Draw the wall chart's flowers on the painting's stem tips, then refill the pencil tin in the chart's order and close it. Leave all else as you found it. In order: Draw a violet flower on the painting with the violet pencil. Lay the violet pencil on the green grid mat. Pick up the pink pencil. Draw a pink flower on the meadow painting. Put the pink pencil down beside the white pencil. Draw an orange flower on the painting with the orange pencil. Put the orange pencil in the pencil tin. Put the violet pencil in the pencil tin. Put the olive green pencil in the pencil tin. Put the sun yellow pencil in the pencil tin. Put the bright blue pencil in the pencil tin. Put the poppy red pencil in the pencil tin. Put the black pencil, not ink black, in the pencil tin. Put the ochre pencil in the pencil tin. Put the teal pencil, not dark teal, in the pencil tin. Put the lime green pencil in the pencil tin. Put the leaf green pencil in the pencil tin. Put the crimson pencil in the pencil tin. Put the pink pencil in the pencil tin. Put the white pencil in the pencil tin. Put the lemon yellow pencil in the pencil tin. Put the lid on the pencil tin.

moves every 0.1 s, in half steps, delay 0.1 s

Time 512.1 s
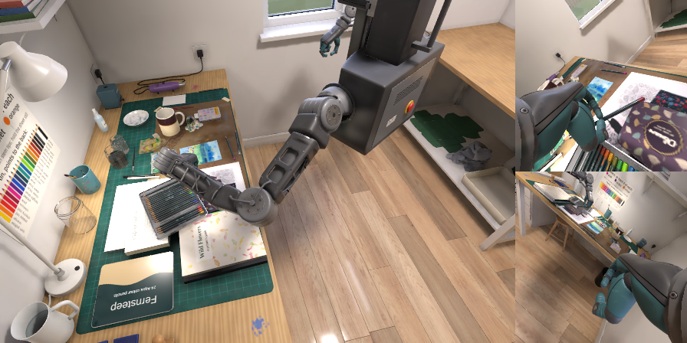C548 R581668589500600500407500463006t518532606i518562608m506543574r490540566e678648563 L426706430499600504491504400000t518464606i519446609m507455563r490457555e498662358

L477484419496464501500
L477484419498464500500
L477484419498464500500
L477486421496464501500e530500483
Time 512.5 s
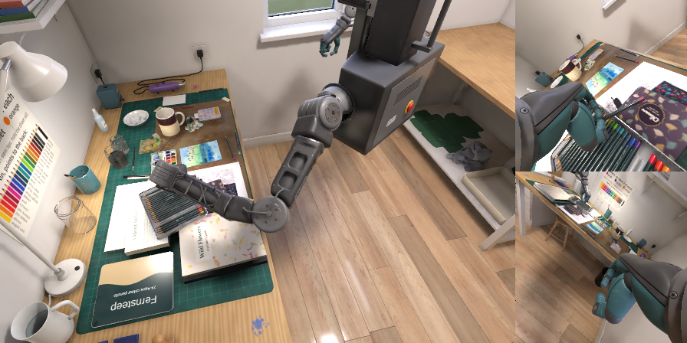C548 R581668589500600500407500463006t518532606i518562608m506543574r490540566e678648563 L421702413498600502519502402000t518464606i519446609m507455563r490457555e506664354

L477490421496464501500e528498484
L477494421498464500500e524500488
L481508430498470500500
L488520447498476498500
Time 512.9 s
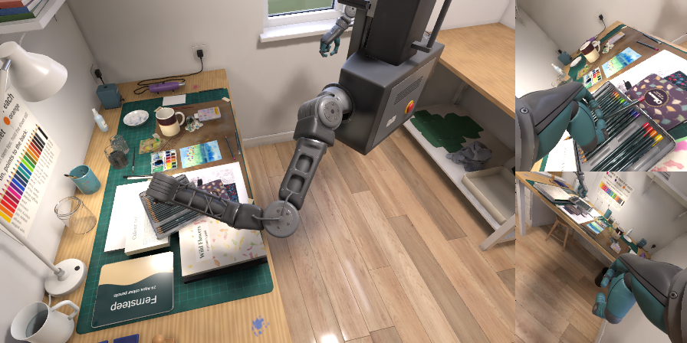C548 R581667589500600500407500463006t518532606i518562608m506543574r490540566e678648563 L417700396498600500543501410000t518464606i519446609m507455563r490457555e511664351

L493526471498486500500
L497526492
L500518500
hold
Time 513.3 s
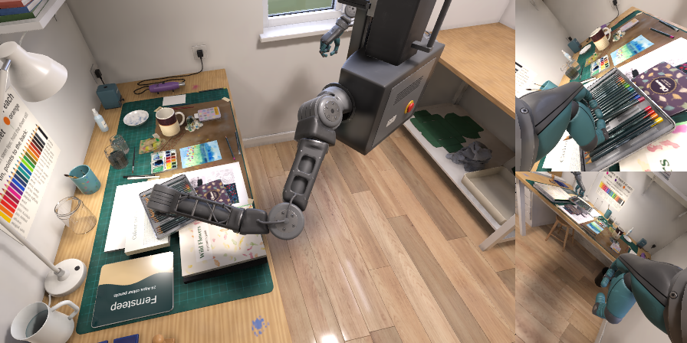C548 R581668589500600500407500463006t518532606i518562608m506543574r490540566e678648563 L415706391499600499551500414000t518464606i519446609m507455563r490457555e512666352

L500500500
hold
hold
L500504502
L500508502
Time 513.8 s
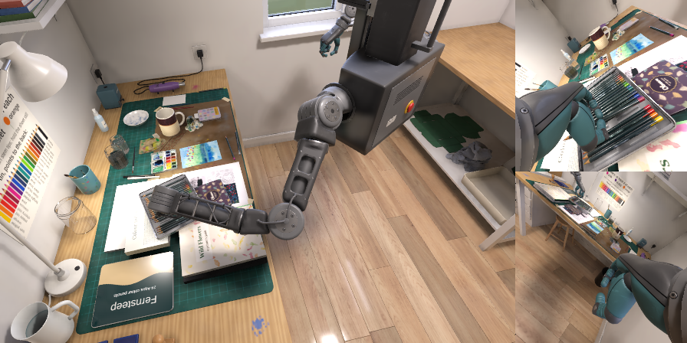C548 R581668589500600500407500463006t518532606i518562608m506543574r490540566e678648563 L415706391498600499551500414000t518464606i519446609m507455563r490457555e512666352

L500510500
L502510500
L502512500
L502512502
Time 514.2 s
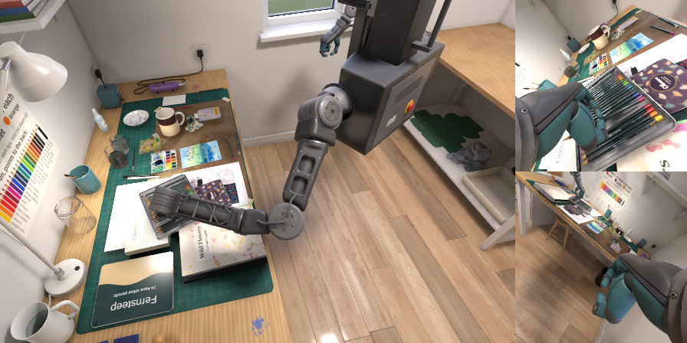C548 R581668589500600500407500463006t518532606i518562608m506543574r490540566e678648563 L415708391498600499551500414000t518464606i519446609m507455563r490457555e513667352

L500510502
L500510502
L500510500
L502510500
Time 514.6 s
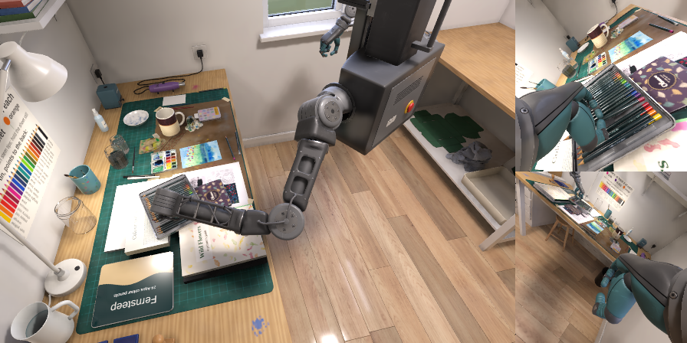C548 R581668589500600500407500463006t518532606i518562608m506543574r490540566e678648563 L415710391498600499551500414000t518464606i519446609m507455563r490457555e513667352

L500508500
L500508500
L500508500
L500508500
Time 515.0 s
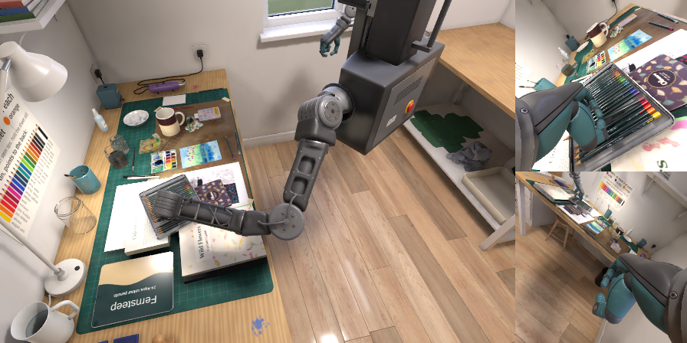C548 R581668589500600500407500463006t518532606i518562608m506543574r490540566e678648563 L416712391498600499551500414000t518464606i519446609m507455563r490457555e513668353

L500506500
L500506500
L500506500
L500508500
